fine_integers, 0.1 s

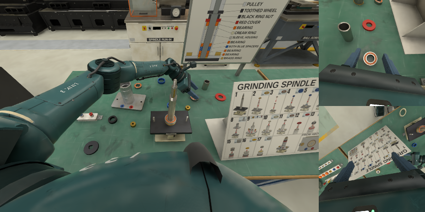R 386 -306 391, 0 0 -100, 0 100 0, 110. L 615 -43 46, 8 -74 -67, -99 -11 0, 64. Base. Head 15 50. Camera 104 20 502, 62 17 -77, 26 -97 0
38625,-30603,39092,5,31414,-1,11000,61495,-4340,4589,18321,-16370,8122,6387,0,0,0,2633,8734

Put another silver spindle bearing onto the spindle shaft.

38621,-30600,39095,5,31414,-1,11000,61496,-4340,3789,18315,-16376,8118,6387,6,4,0,2629,8733
